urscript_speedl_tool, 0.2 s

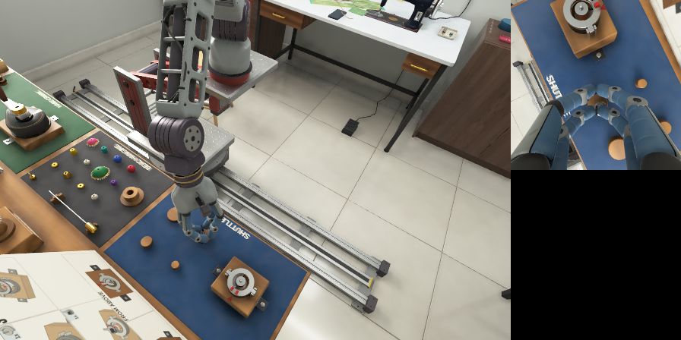R -67 593 289, 19 94 -29, -86 1 -52, 0, tips 18 -7 147, 18 8 147, -18 10 147, -18 -9 147. Camera 1426, 7 77 63, 100 -9 0

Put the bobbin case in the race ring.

speedl(in_tool([0.001, 0.000, -0.003, 0.00, 0.00, 0.00]), a=5)
rq_move(255)
set_thumb([0.000, 0.006, 0.000])
set_index([0.000, -0.014, -0.004])
set_middle([0.000, -0.012, -0.004])
set_ring([0.000, 0.013, -0.004])
